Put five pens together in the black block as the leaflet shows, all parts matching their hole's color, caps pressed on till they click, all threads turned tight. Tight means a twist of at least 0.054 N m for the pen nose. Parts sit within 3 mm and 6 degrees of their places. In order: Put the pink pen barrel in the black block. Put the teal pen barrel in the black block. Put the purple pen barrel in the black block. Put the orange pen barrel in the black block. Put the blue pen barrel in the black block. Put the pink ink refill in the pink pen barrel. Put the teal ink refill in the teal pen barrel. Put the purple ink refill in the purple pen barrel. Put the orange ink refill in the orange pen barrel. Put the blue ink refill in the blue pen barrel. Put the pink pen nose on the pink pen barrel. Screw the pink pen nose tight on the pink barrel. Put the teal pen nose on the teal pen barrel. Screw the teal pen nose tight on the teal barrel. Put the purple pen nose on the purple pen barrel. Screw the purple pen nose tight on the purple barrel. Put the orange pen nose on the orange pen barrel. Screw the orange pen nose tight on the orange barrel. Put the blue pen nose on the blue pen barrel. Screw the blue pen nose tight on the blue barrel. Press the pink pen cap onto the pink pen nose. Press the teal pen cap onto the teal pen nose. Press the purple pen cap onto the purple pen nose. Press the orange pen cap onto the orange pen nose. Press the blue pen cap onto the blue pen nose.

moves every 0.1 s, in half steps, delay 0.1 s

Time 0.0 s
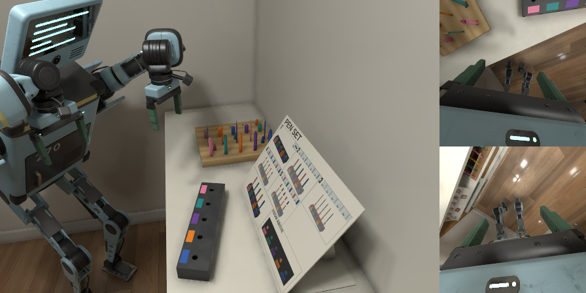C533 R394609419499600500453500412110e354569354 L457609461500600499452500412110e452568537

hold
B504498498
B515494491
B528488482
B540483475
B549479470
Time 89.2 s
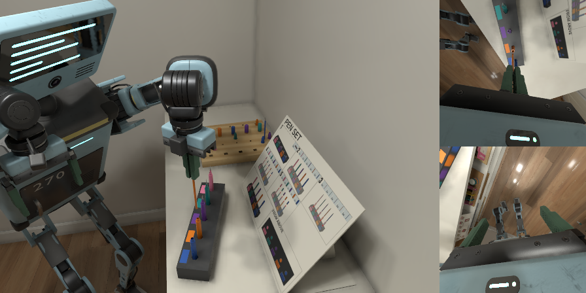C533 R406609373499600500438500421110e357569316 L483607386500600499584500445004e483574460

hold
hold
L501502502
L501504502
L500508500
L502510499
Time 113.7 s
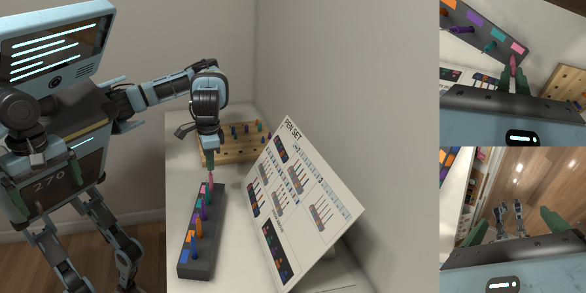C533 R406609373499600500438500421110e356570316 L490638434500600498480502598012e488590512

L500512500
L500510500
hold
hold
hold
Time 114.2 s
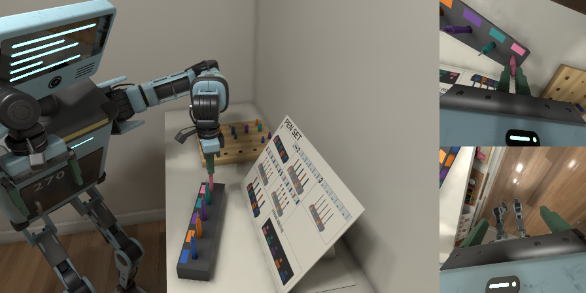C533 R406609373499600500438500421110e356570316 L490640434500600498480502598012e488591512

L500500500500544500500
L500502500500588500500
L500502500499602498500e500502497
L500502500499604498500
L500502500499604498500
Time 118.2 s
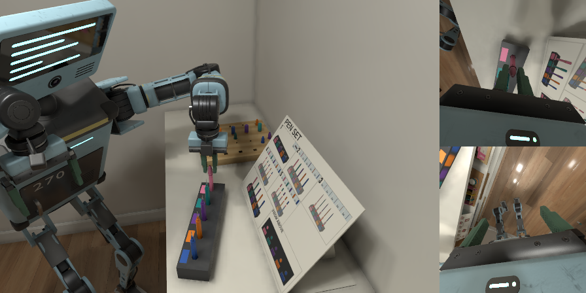C533 R406609373499600500438500421110e357569316 L490641434500600498599500511019e489593512

L500500500501390502500
L500500500500390500500
L500500500500390500500e498494501
L500500500501390502500
L500500500501390502500
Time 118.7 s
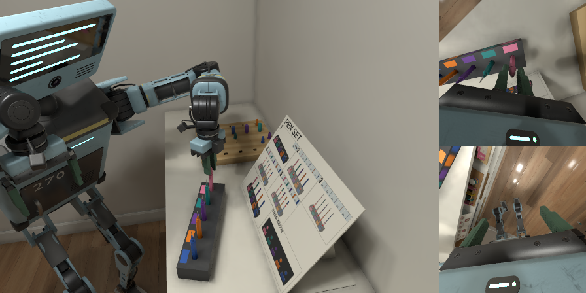C533 R406609373499600500438500421110e357570316 L490641434500600498541502591019e488592512

L500500500500390500500e498492504
L500500500500390500500
L500500500501388502500
L500500500501388502500e499492498
L500500500501398502500
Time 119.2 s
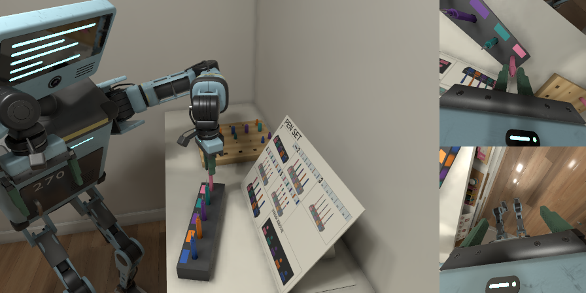C533 R406609373499600500438500421110e356569316 L490641434500600498441501581019e488590512

L500500500500436500500
L500500500
hold
hold
L500500500500546500481
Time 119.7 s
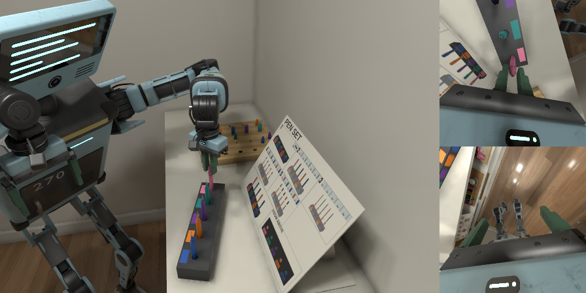C533 R406609373499600500438500421110e357569316 L490641434500600498421501561019e488590512

L500500500500592500500
L500502500500610500500e500500497
L500502500499610498500
L500500500499610498500
L500500500499612498500
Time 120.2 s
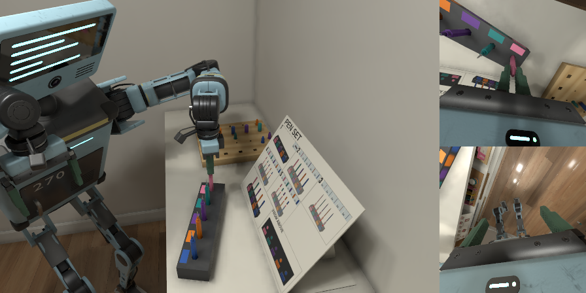C533 R406609373499600500438500421110e356570316 L490641434500600498505502600012e488591512

L500502500499612498500e500502500
L500500500499610498500
L500500500500610500500
L502502499500610500500
L500502500497610500500e500504503
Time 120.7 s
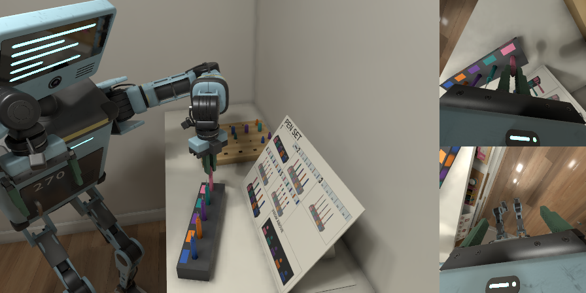C533 R406609373499600500438500421110e356570316 L490641434500600499589501545012e489593511

L500500500497610500500
L500500500499612498500
L500500500500612500500e502506499
L499502498500610500500
L500502500498610501500
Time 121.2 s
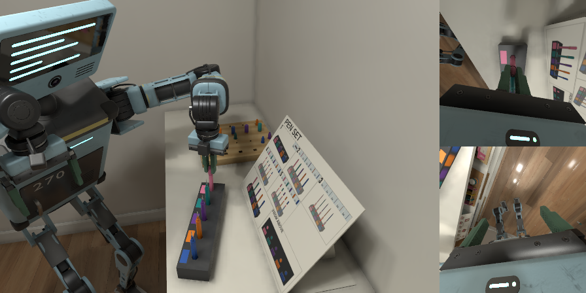C533 R406609373499600500438500421110e356569316 L490641434500600499584499446012e489594511

L500500500498610501500e500504503
L500500500498610501500
L500500500499610498500
L500502500499610498500e500502500
L500502500500612500500
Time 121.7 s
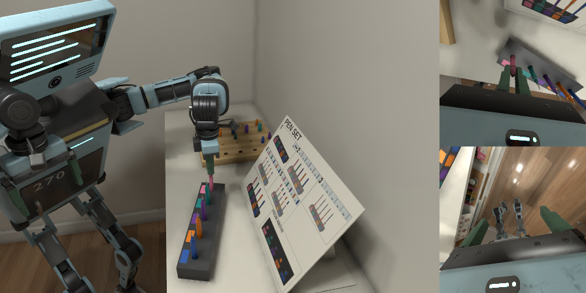C533 R406609373499600500438500421110e356569316 L490641434500600498496498400012e489595512

L500502500500612500500
L500502500500610500500e500502503
L500500500500610500500
L500500500500610500500
L500502500500596500510
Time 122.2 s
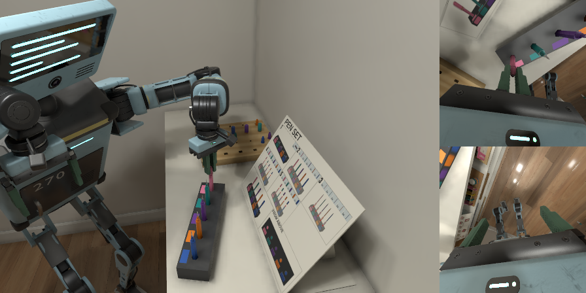C533 R406609373499600500438500421110e356570316 L490641434500600499411499454012e489597511

L500500500500518500507e500500503
L500500500500436500500
L500500500500396500500e498494501
L500502500501390502500
L500500500501390502500e498490501
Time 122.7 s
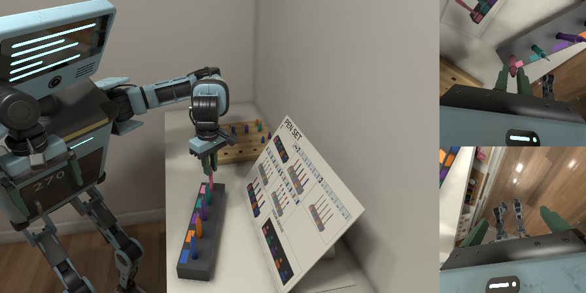C533 R406609373499600500438500421110e357570316 L490641434500600499442499419019e489596511

L500498500500390500500
L500498500500388500500
L500500500500388500500
L500500500501390502500e498492501
L500500500501390502500
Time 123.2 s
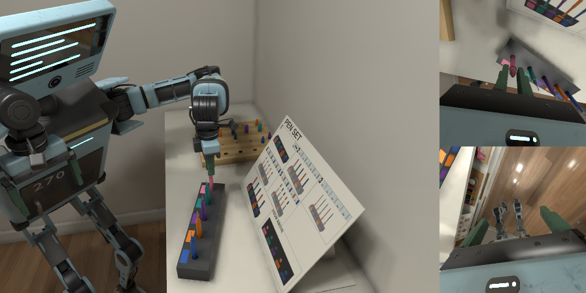C533 R406609373499600500438500421110e357570316 L490641434500600499541499409019e489595511

L500500500500390500500
L500500500500390500500
L500500500500390500500e499492498
L500500500500390500500
L499500498501390502500
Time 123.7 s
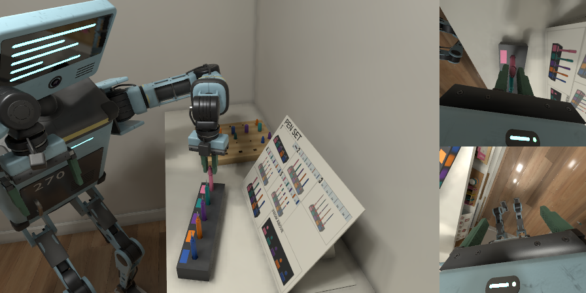C533 R406609373499600500438500421110e356569316 L490641434500600498599500489019e489593512

L500502500501388502500e499492498
L500500500500388500500
L500498500500390500500
L500500500501390502500
L500500500501390502500e499492498
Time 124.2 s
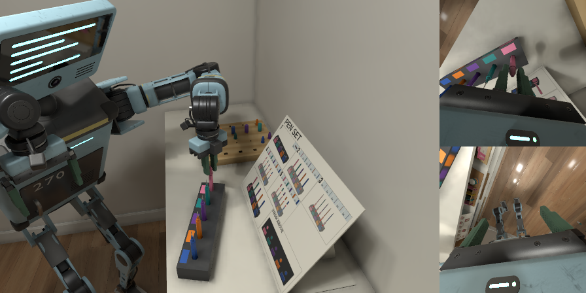C533 R406609373499600500438500421110e356569316 L490641434500600498559501581019e489592512

L500500500500390500500
L500500500500388500500
L500500500501390502500e499492498
L500500500501390502500
L500500500501390502500
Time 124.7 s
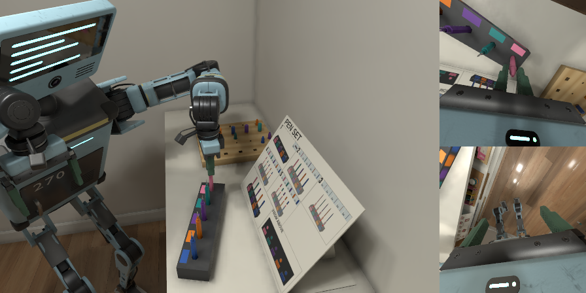C533 R406609373499600500438500421110e356569316 L490641434500600498460501591019e488590512

L500500500501396502500
L500500500500436500500e498494501
L500500500500478500500
hold
hold
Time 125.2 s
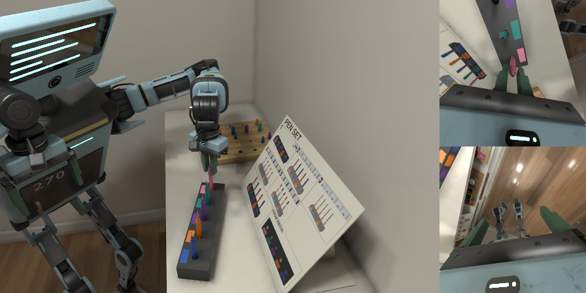C533 R406609373499600500438500421110e357569316 L490641434500600498421501561019e488590512

L500500500500546500481
L500500500499594498500
L500502500499610498500e500502497
L500502500499610498500
L500502500499610498500
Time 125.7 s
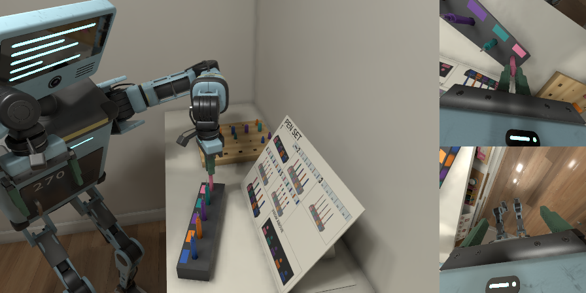C533 R406609373499600500438500421110e357569316 L490641434500600498485502599012e488591512

L500500500499610498500
L500500500499612498500e500502500
L500502500499612498500
L500502500499610498500
L500502500500610500500e502506499
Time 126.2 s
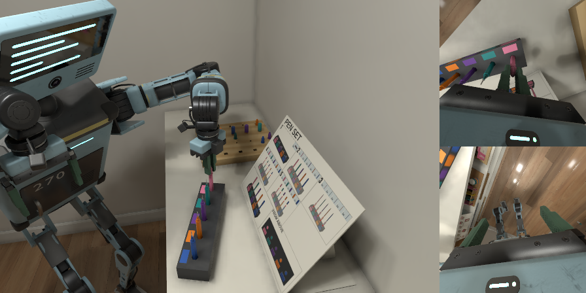C533 R406609373499600500438500421110e356570316 L490641434500600499578501563012e489593512

L500502500500610500500
L500500500497610500500
L500500500497610500500e500504503
L500500500500612500500
L500502500500612500500
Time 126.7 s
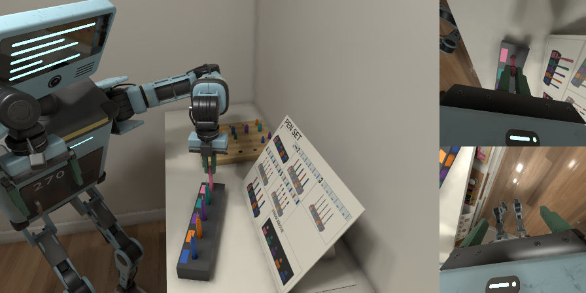C533 R406609373499600500438500421110e356569316 L490641434500600499593500464012e489594511

L500502500500610500500e500502500
L500500500500610500500
L500500500498610501500
L500502500498610501500e500502503
L500502500499610498500
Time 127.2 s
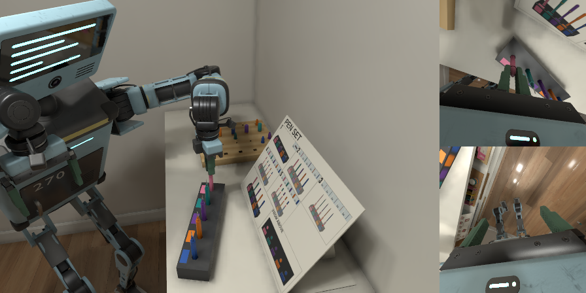C533 R406609373499600500438500421110e357570316 L490641434500600499516499401012e489595511

L500500500499610498500
L500502500500612500500
L500502500500610500500e500502497
L500500500500610500500
L500500500498612501500
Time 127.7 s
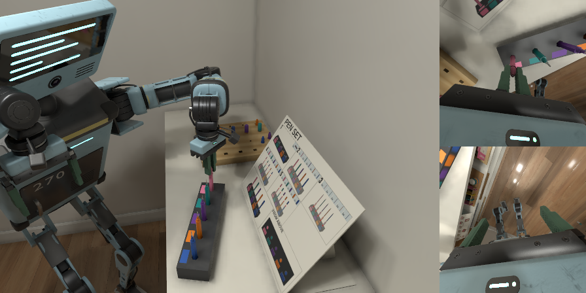C533 R406609373499600500438500421110e356569316 L490642434500600499423499436012e489596511

L500500500498596501510
L500500500500518500507e498498501
L500500500500434500500
L499500498500396500500
L500502500500390500500e498494501
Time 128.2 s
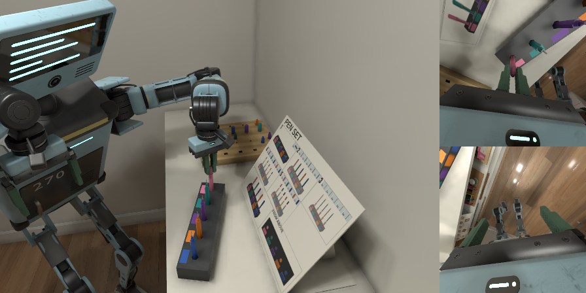C533 R406609373499600500438500421110e356569316 L490641434500600499426499433019e489597511

L500502500501388502500
L500500500501388502500
L500500500501390502500e498494501
L500500500500390500500
L500498500500388500500
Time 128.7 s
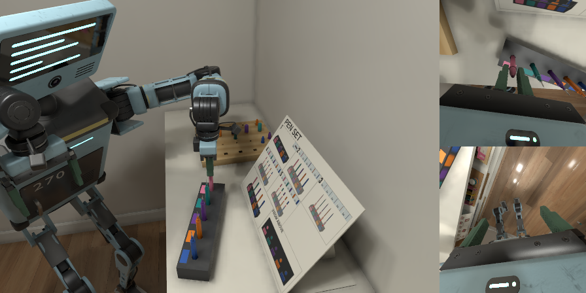C533 R406609373499600500438500422110e357570316 L490642434500600499521499402019e489595511

L500498500500390500500e498492501
L500500500500390500500
L500500500500390500500
L500502500501390502500e500496503
L500500500501388502500
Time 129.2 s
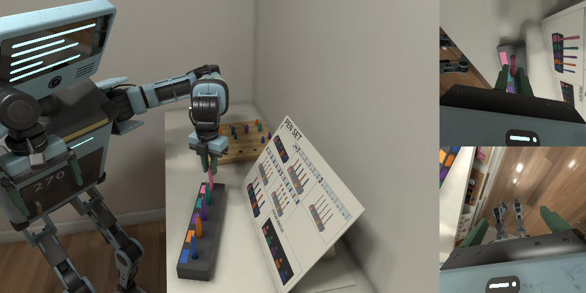C533 R406609373499600500438500421110e357569316 L490642434500600499595500469019e489594512

L500500500500388500500
L500500500500390500500e498494501
L500500500501390502500
L500498500501390502500
L500500500500390500500e498492504
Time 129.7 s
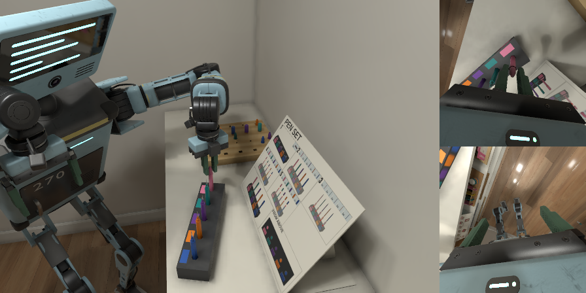C533 R406609373499600500438500421110e356569316 L490642434500600499574501567019e489593512

L500500500500388500500
L500500500501388502500
L500500500501390502500e499492498
L500500500501390502500
L500500500500398500500
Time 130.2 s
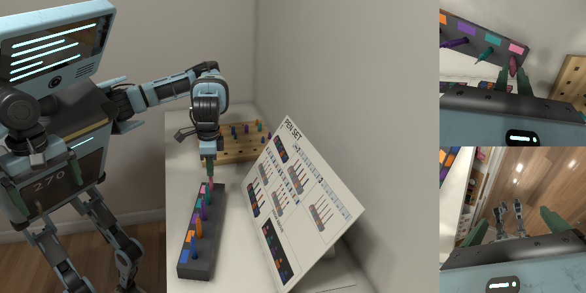C533 R406609373499600500438500421110e357570316 L490642434500600498479502598019e488591512

L500500500500436500500
L500500500500476500500
hold
L500500500500500500481
hold
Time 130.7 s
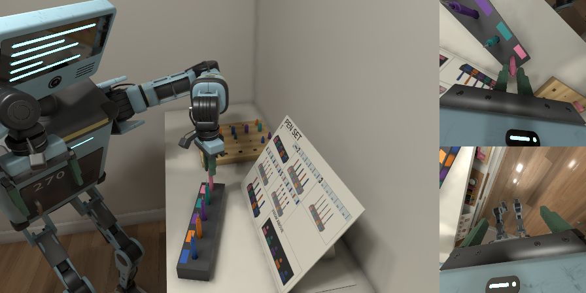C533 R406609373499600500438500421110e356570316 L490642434500600498452502588014e488591512

hold
hold
hold
hold
L500500500500544500500
L500500500500588500500e500500497
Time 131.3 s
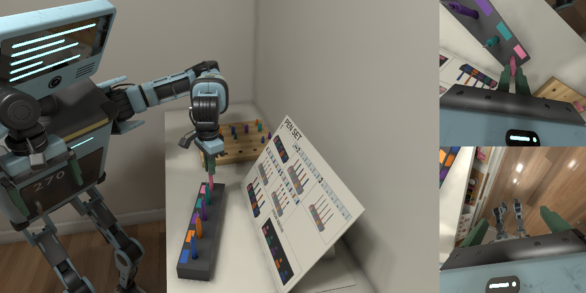C533 R406609373499600500438500421110e356570316 L490642434500600498456502590012e488591512

L500500500500602500500
L500500500499598498500
L500500500499576498500
L500500500500550500500e500498500
L500500500500536500500
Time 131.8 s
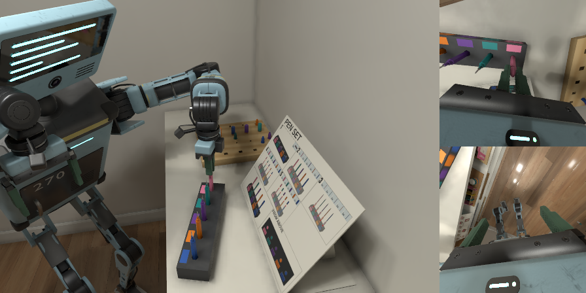C533 R406609373499600500438500421110e356569316 L490642434500600498536502593012e488592512

L500500500500534500500
L500500500500534500500
L500500500499538498500
L500500500499562498500
L500500500500588500500e500500497
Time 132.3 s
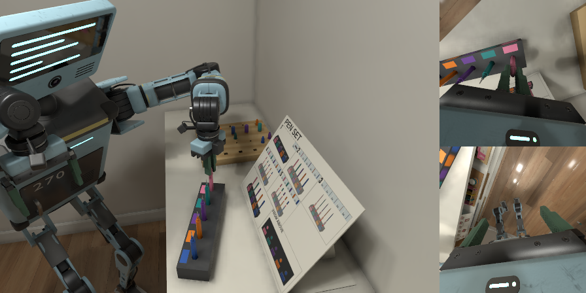C533 R406609373499600500438500421110e356569316 L490642434500600499567501574012e489593512

L500500500500600500500
L500500500497600500500
L500500500497576500500
L500500500500548500500
L500500500500536500500e499494498
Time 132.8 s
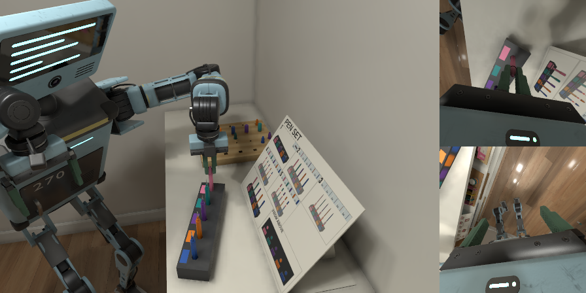C533 R406609373499600500438500421110e356569316 L490642434500600499600500503012e489594511

L500500500500534500500
L500500500500534500500
L500500500500538500500
L500500500498564501500
L500500500497590500500
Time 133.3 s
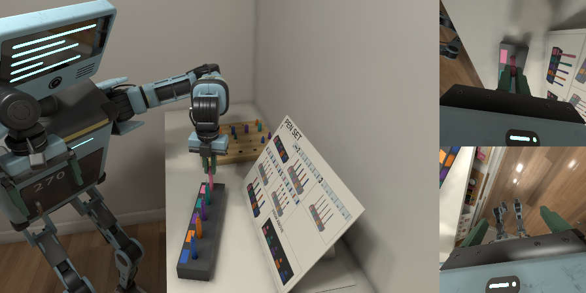C533 R406609373499600500438500421110e357570316 L490642434500600499594500467012e489594511

L500500500499600498500e500500500
L500500500500598500500
L500500500500580500500
L500502500500558500500
L500500500500546500500
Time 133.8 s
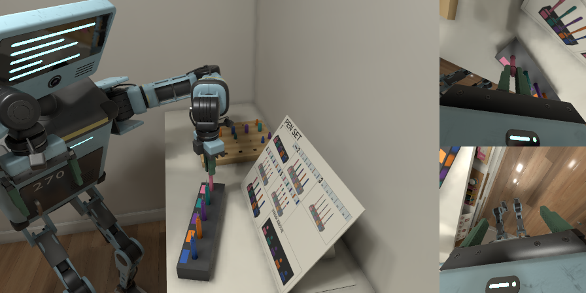C533 R406609373499600500438500421110e357569316 L490642434500600499539499408012e489595511

L500500500498544501500
L500500500498546501500
L500500500500546500500e500498503
L500500500500544500500
L500500500500544500500
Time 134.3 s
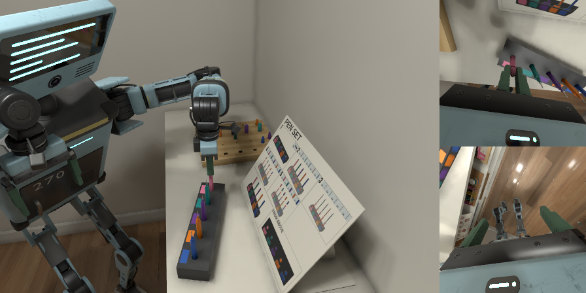C533 R406609373499600500438500421110e356569316 L490642434500600499497499400012e489596511

L500500500500544500500
L500500500500544500500
L500500500499544498500
L500500500499544498500e498498501
L500500500500544500500
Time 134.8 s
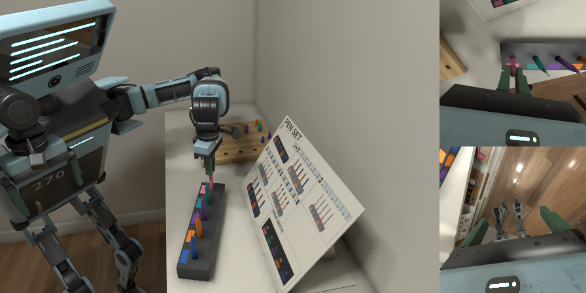C533 R406609373499600500438500421110e356569316 L490642434500600499456499410012e489596511

L500500500500546500500
L500500500500546500500
L500500500500486500500
hold
hold
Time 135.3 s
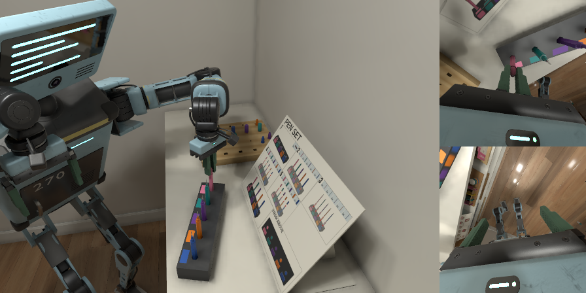C533 R406609373499600500438500421110e356570316 L490642434500600499442499418012e489597511

hold
hold
L500500500500492500500
L500500500500486500516
hold
hold
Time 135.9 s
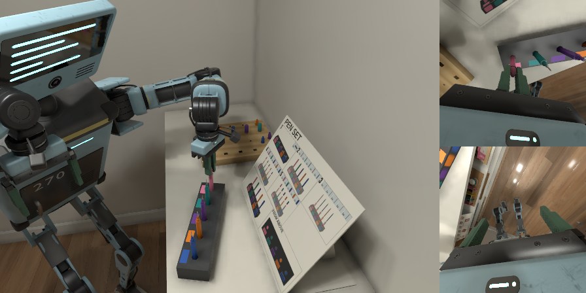C533 R406609373499600500438500421110e357570316 L490642434500600499448499415020e489597511

hold
L500498500
L500490500
L500480500
L500468500
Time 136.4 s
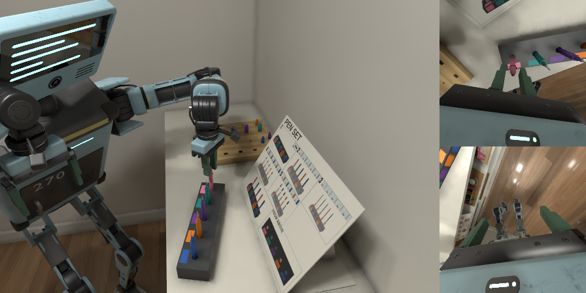C533 R406609373499600500438500421110e357570316 L490640434500600499448499415028e489596511

L502460503500498500500
L504456517500494500500e494482512
L509462533500488500500e488482525
L513482547500476500500
L516502557500468500500
